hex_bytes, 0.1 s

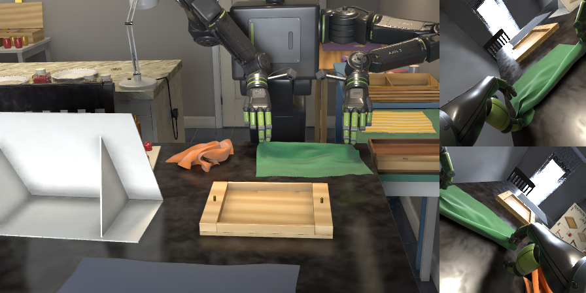R 102 516 1437, -1 98 -20, -4 -20 -98, 39, tips 15 20 125, 24 74 126, 6 74 125, -10 40 66, -21 39 59. L 334 518 1402, -4 98 -20, 21 21 95, 50, tips 15 -9 125, 24 -74 126, 6 -74 125, -10 -40 66, -22 -39 60. Base. Camera 1482, -2 35 94, 100 4 0

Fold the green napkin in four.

8078117698CE8007DE9578008008008008008008008008008008008008008008008087DF76E74D7F080993C7F77F0801800800800800800800800800800800800800800800800
